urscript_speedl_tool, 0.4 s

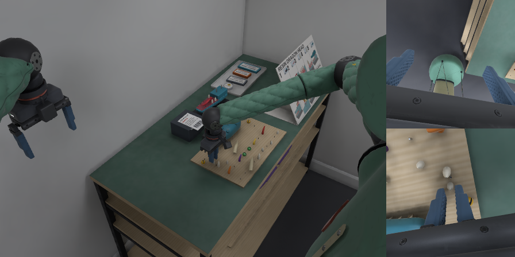R 49 966 947, 0 100 0, -64 0 -77, 16. L -360 508 578, 0 100 0, 58 0 81, 110. Base. Camera 1007, -2 65 76, 100 4 0

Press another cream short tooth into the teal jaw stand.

speedl(in_tool([0.001, 0.001, 0.033, 0.00, 0.00, 0.00]), a=5) # right
rq_move(211) # right
speedl(in_tool([0.001, 0.000, 0.001, 0.00, 0.00, 0.00]), a=5) # left
rq_move(0) # left
set_base([0.000, 0.000, 0.000])
